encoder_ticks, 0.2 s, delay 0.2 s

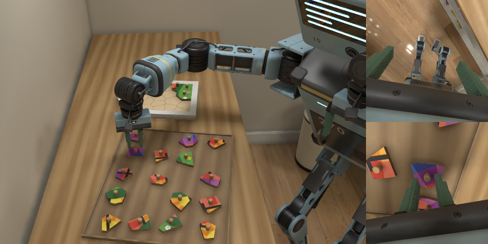R joints 125 58 -93 71 -88 90 -49, 585 -476 52, 0 0 -100, 88 -47 0, 27. L joints 139 27 -61 114 -58 115 -81, 350 107 289, 0 0 -100, 0 -100 0, 110. Torso joints 335. Base. Camera 1142 413 915, -52 -61 -60, -75 66 -1
3472,2707,993,2860,1042,3076,1493,27,3633,2354,1358,3348,1390,3357,1125,110,335,0,0,2048

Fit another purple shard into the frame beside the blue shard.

3464,2708,993,2861,1039,3066,1494,27,3633,2354,1358,3348,1390,3357,1125,110,335,0,0,2048
